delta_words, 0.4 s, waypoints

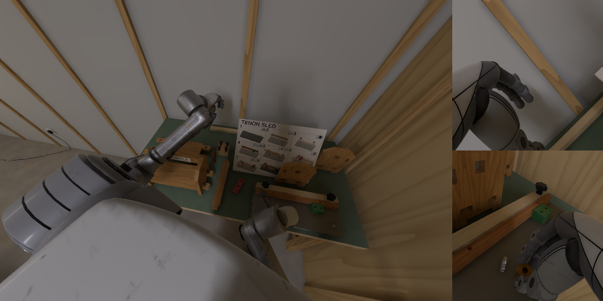R 229 681 202, -6 95 29, 99 3 11, 14, tips 16 35 134, 26 65 135, 7 66 135, -11 46 61. L -47 478 631, 12 94 33, -42 35 -84, 60, tips 12 -13 134, 25 -89 136, 7 -89 136, -11 -43 71. Base. Head 33 51. Camera 1582, 0 78 62, 100 0 0

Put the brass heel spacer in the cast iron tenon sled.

R left 1 down 6 ccw 1 close 14t497506498i500498499m500496498r500499501 L right 0 open 1t500500500i500500500m500500500r500500500 B500500500
